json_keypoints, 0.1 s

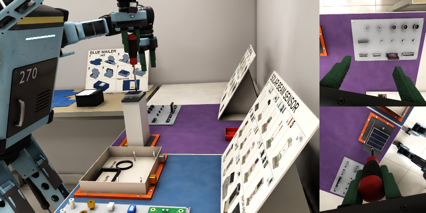R 420 94 340, -3 3 -100, -76 -65 0, 29. L 416 330 239, 1 1 -100, 26 97 1, 75. Base. Camera 723 -927 428, -21 94 -28, 98 19 -9
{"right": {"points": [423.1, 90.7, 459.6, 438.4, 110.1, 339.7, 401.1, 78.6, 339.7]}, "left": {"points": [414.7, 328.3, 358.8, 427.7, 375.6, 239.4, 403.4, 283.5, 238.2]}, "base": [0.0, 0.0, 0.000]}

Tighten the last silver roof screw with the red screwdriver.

{"right": {"points": [422.6, 90.7, 462.6, 427.5, 100.9, 342.7, 412.0, 87.8, 342.7]}, "left": {"points": [415.1, 328.2, 358.7, 428.1, 375.7, 239.4, 403.6, 283.5, 238.1]}}
